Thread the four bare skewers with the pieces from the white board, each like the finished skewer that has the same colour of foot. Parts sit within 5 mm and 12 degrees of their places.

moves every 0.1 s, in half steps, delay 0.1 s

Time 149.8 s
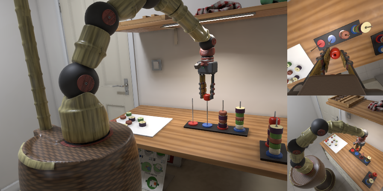C513 R584566519499600500565501424038e508446462

R584486494
R560492494
R540494497
R518496498
hold
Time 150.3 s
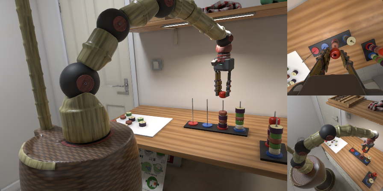C513 R602564518499600500565501424038e519455463

hold
hold
hold
R496496500
R494496502
hold
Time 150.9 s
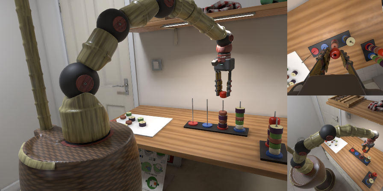C513 R602564518500600500564500424038e520455463

hold
hold
R496508498
R496520500
R496532500
R496538500
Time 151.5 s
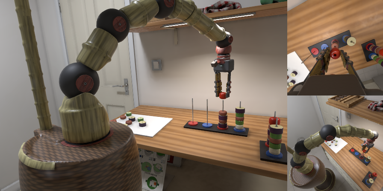C513 R602566518500600500564500424038e520456463

R496550498
R496560500
R496554500
R498538500
R498518500
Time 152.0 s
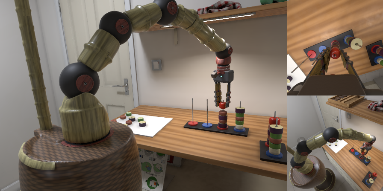C513 R602580518500600500564500424037e523463466

R496506498500500500511
hold
hold
hold
hold
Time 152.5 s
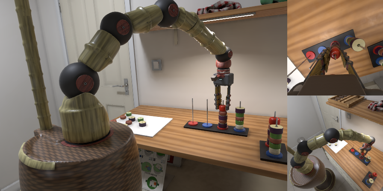C513 R602583518500600500564500424037e524464466

hold
hold
hold
hold
R496478498
R496456500
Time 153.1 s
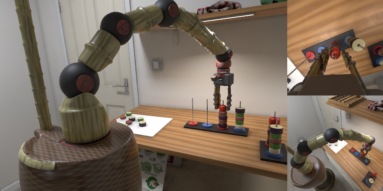C513 R602583518500600500564500424048e524464466

R494422500
R484406500500502500500
R456410505500506498500
R422434510500510498500
R398466517500516498500
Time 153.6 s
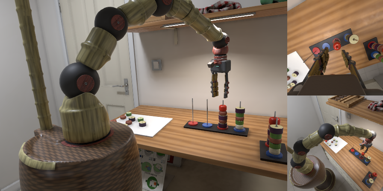C513 R596564519501600501562500422048e517453463

R388490521500520496500
R386510519500522496500
R388512519500524496500
R388514517500524498500
R388516517500526496500
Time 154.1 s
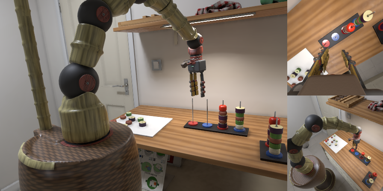C513 R567564525505600500546497411048e499440463

R390520515500528496500
R390520517500528496500
R390520517502528496500
R390520517502528496500
R390520515502530496500
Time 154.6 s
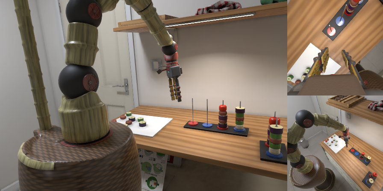C513 R539570530511599498522496403048e484435464

R392520515500530496500
R392520515500530496500
R392522515502530496500
R392522515502532496500
R392520515502530496500
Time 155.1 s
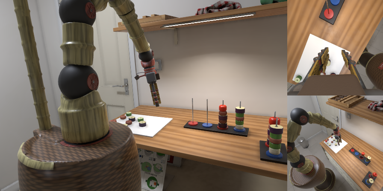C513 R510576535515599495495496400048e470435468

R392520515502530496500
R392520515502530496500
R392522515500528496500
R392522515500528496500
R392520517502526496500
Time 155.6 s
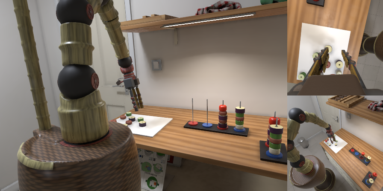C513 R481582540519598490468497405048e458438475

R390520515502526496500
R392524513502524498500
R396528515502522498500
R410536512500518498500
R426540510500516498500
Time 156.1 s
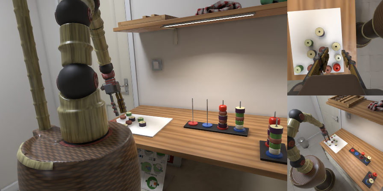C513 R453590546522597487448500414048e444444482

R454540505500512500500
R478532501
R496516498502502502500
hold
hold
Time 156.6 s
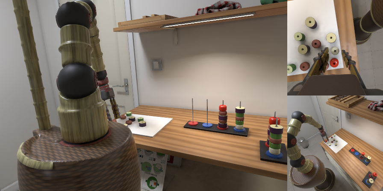C513 R444598547522596485442500418048e438451489

hold
hold
R500498498
R502498496
hold
R504496496
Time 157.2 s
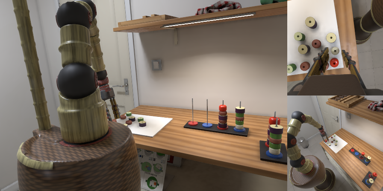C513 R444598547521597485443500418048e438451489

hold
hold
hold
R500508496
R502522496
R502534496
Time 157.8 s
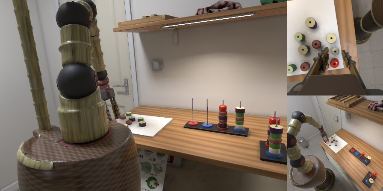C513 R445599547521597485443500418048e438451489

R502538498500500500490
R500534496
R500524496
R500510498
hold
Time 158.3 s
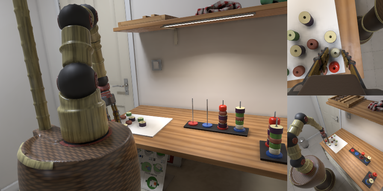C513 R445608547521596485443500418048e438457494

hold
hold
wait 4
R500494496
hold
hold
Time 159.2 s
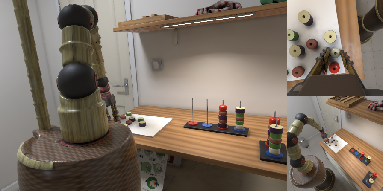C513 R445609547521597485443500418038e438457494

hold
R502498498500500500497
hold
hold
hold
hold
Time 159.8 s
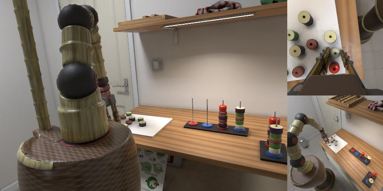C513 R445609547521597485443500418037e438457494

hold
R500476496
R506454496
R532432493502494500500
R560424488500490500500
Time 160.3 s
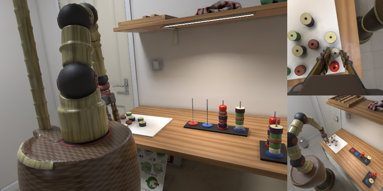C513 R446605547521597485443500418036e438454492

R584426486500484500500
R598436486500478500500
R604444485500474500500
R606446487498470498500
R606448485498468498500
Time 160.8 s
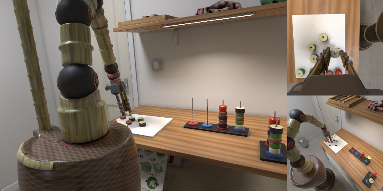C513 R467588544522597490457500410036e449442480

R606450485500468498500
R606450485500466498500
R606448485500466498500
R608450485500464498500
R608454485500464498500
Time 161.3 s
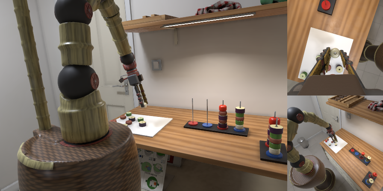C513 R495575540524597497485500401036e460434469

R610460483500464498500
R612464485500464498500
R614470483500464498500
R614476485500464496500
R614482483500466496500
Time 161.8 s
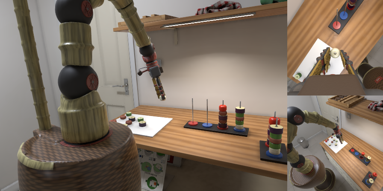C513 R524566536524597505518501402036e470430461

R614486483500466498500
R616490483500468498500
R616494483500470498500
R616496483500470498500
R614498483500472498500
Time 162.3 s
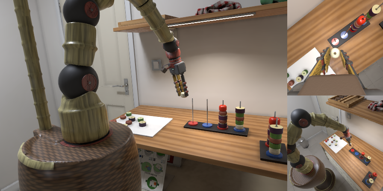C513 R554563532522597512547501412036e484432459

R606496485500476498500
R592498486500480498500
R568496488500486498500
R544496491500492498500
R520494495
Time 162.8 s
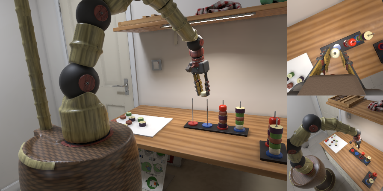C513 R580564529519597516564501423036e499439460

hold
hold
hold
hold
hold
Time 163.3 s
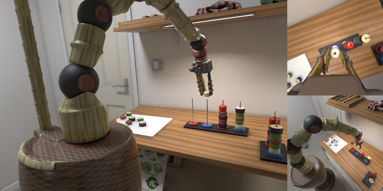C513 R583563528519597517565500424036e500439459

R498498500
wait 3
R498508498
R498522498
R498534498
R498542498
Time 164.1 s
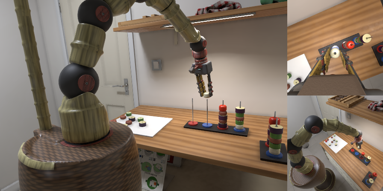C513 R583566528519597517564500424036e501441460

R498562498
R498582498
R498596498
R500598500
R498594498
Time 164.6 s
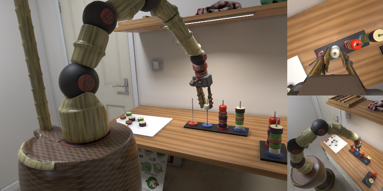C513 R583585528519597516564500424036e507449465

R498582498
R498562498
R498540498
R498518498
R496506498500500500512
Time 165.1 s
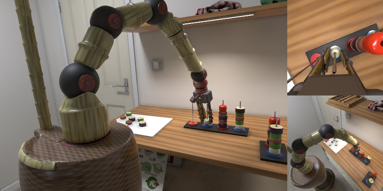C513 R583605528519597516564500424036e513461470

R498498498
hold
hold
hold
hold
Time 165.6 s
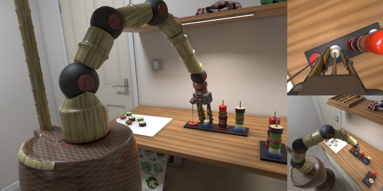C513 R582606528519597516564500424041e514462470

hold
hold
hold
R498480498
R498458498
R500426500
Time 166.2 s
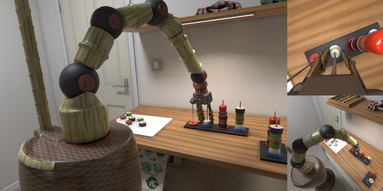C513 R582605528519597516564500424048e513461470

R498408498
R500392498
R496390498500500500500
R494388500
R486392504
